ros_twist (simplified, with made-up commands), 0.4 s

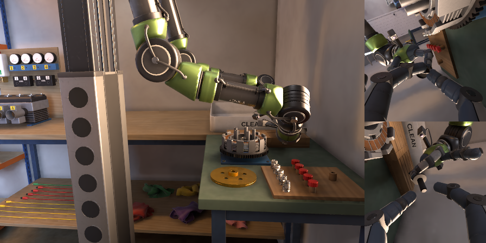R 524 3 974, 21 97 -10, 8 9 99, 61, tips 0 -22 146, 12 21 147, -12 90 139. L 513 57 963, -3 -97 -24, 45 20 -87, 42, tips 0 11 145, 12 -7 144, -12 -91 138. Base. Camera 296 -873 1167, -13 97 -20, 99 12 -3

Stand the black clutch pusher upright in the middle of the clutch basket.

right_twist: {linear: {x: -0.006, y: 0.014, z: -0.004}, angular: {x: 0.00, y: 0.00, z: 0.00}}
right_gripper: {position: 0.061}
right_thumb: {thumb_x: 0.000, thumb_y: 0.000, thumb_z: 0.000}
right_index: {index_x: 0.000, index_y: 0.000, index_z: 0.000}
right_middle: {middle_x: 0.000, middle_y: 0.000, middle_z: 0.000}
left_twist: {linear: {x: 0.000, y: 0.000, z: 0.000}, angular: {x: 0.00, y: 0.00, z: 0.00}}
left_gripper: {position: 0.027}
left_thumb: {thumb_x: 0.000, thumb_y: 0.000, thumb_z: 0.000}
left_index: {index_x: 0.000, index_y: 0.000, index_z: 0.000}
left_middle: {middle_x: 0.000, middle_y: 0.000, middle_z: 0.000}
cmd_vel: {linear: {x: 0.000, y: 0.000}, angular: {z: 0.000}}
